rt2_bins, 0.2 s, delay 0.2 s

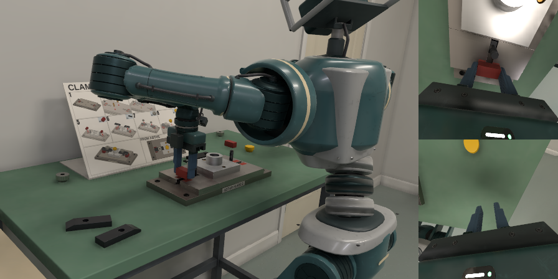R 359 -371 130, 0 0 -100, 45 -89 0, 26. L 341 174 58, 0 0 -100, -100 0 0, 46. Base. Camera -401 874 431, 66 -71 -26, -72 -69 7

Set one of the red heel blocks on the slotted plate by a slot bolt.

0 128 128 128 128 128 128 196 128 128 125 128 128 128 177 128 128 128
